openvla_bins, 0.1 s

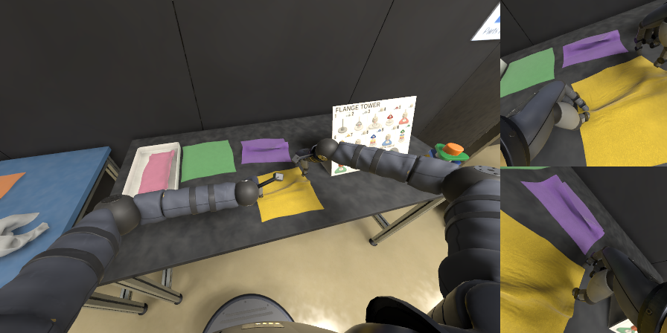R 228 12 757, 9 69 72, -27 -68 69, 29, tips 15 17 125, 15 80 125, 7 43 74, -10 40 66, -22 39 59. L 44 110 677, 36 58 73, 28 68 -68, 0, tips 13 -39 123, 17 -53 125, 7 -45 63, -10 -43 56, -22 -42 50. Base. Head -8 46. Camera 580, 0 -69 -72

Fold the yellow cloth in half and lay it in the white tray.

130 134 121 128 128 128 75 128 128 128 128 128 128 128 128 128 128 128 128 128 128 128 128 128 128 128 128 128 0 128 128 128 128 128 128 128 128 128 128 128 128 128 128 128 128 128 128 128 128
